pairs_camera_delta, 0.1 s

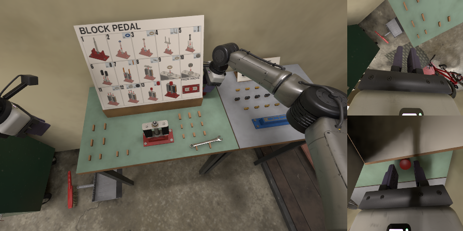R 151 -138 708, -24 51 83, -15 -86 49, 39. L -386 32 439, 9 36 93, 85 46 -27, 15. Base. Head -8 60. Camera 600, 0 -50 -87

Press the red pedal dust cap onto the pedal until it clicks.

R: position x=+1 y=+5 z=+11 | L: position x=+0 y=+0 z=+0 | base forward=+0 left=+0 turn_left=+0.0
